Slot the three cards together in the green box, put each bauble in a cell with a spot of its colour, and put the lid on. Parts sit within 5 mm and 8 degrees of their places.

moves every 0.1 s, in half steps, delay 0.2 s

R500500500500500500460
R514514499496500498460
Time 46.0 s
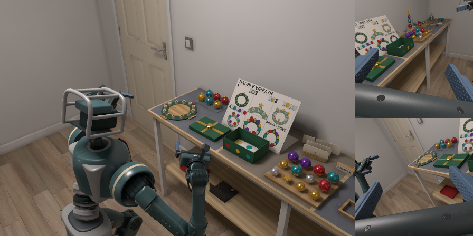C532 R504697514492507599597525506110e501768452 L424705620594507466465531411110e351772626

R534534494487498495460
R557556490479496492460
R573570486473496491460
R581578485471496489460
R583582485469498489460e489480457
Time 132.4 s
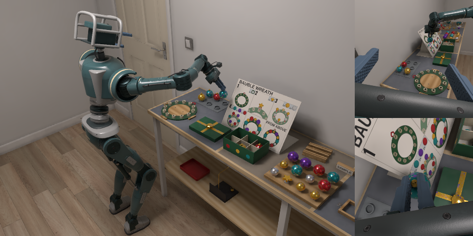C532 R560714664559578478464500407012e497670606 L409665770592507461461531413110e336732779

R533498394498516500500
R531502394500516500500
R531506392500516500500
R531514392500514500500
R533518394500514500500e480508466
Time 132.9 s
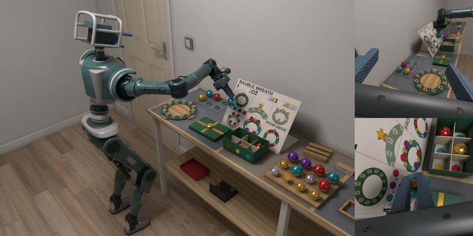C532 R569714635555578469451500413012e491674592 L409665770592507461461531413110e336732779

R531520394500516500500
R531520396500516500500
R531524394500516500500
R531524394500516498500
R529526394498516498500
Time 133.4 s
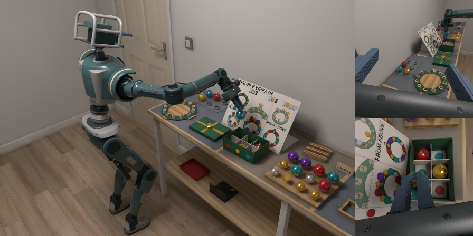C532 R577719607550578462439500421012e487677585 L409665770592507461461531413110e336732779

R530526398498514500500
R527540409500512500500
R523552427500510500500
R514556458500506500500
R505550485
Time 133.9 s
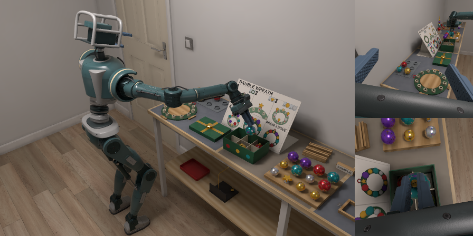C532 R584728580544578455429500429012e487680586 L409665770592507461461531413110e336732779

R500530498
hold
hold
hold
hold
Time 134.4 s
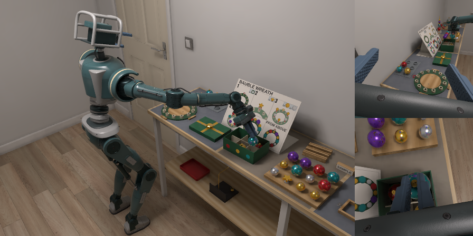C532 R585736576543578455428500431012e488682587 L409665770592507461461531413110e336732779

R500520500
R500542500
R500554500e511506511
R500554502
R500552502
R500552500
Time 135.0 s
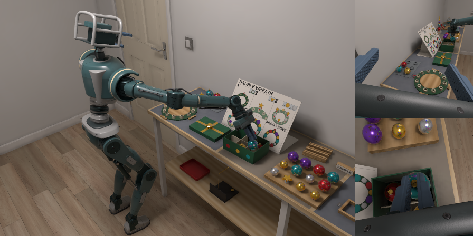C532 R585745576543578455428500431012e490683589 L409665770592507461461531413110e337732779

R500544500
R500534500
R500524500
R500516500
R500510500
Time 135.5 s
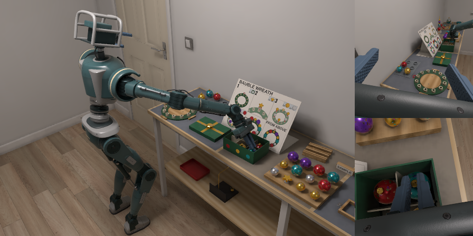C532 R585756577544578455428500431012e491687592 L409665770592507461461531413110e336732779

hold
hold
R500498500500500500509
hold
hold
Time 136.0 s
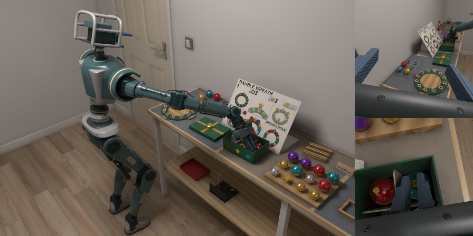C532 R585758577543578455428500431012e492688593 L409665770592507461461531413110e336732779

hold
R500496500
R500472500
R498442502500500500505
R496418517500496500500
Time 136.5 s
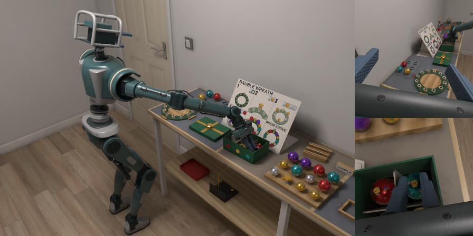C532 R585757576543578455428500431021e491687592 L409665770592507461461531413110e336732779

R492410537500492502500
R485424566500484502500
R479446589500480502500
R477460603500476502500
R475464607500476502500
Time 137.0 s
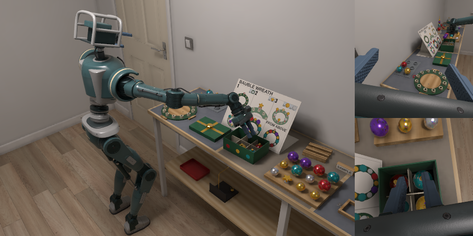C532 R583737587547578459434500425026e487681585 L409665770592507461461531413110e336732779

R475464607500474502500
R475466607500474502500e505482512
R475468607500474502500
R475468607500476502500
R473472609500476502500
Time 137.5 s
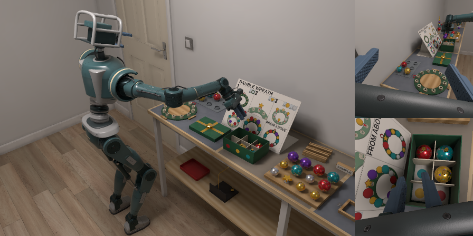C532 R576727615554579470453499412026e488677587 L409665770592507461461531413110e336732779

R473478609500474502500
R473486611502474502500
R471492612500474502500
R472496614500474502500e521486546
R474500613500474502500e519484548
